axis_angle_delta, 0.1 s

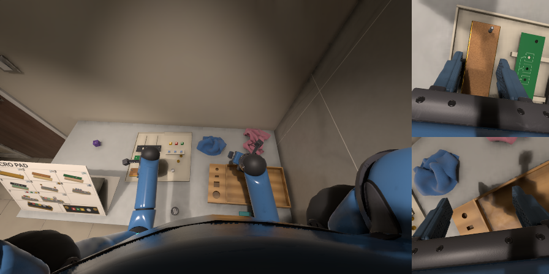R 384 -214 162, 49 -9 -87, -47 -86 -18, 94. L 441 295 34, 6 48 -87, 99 -13 0, 54. Base. Camera 99 -10 840, 53 -7 -84, -14 -99 0

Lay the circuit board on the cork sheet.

left position: 0.1 0.0 1.0
base: 0.0 0.0 0.0
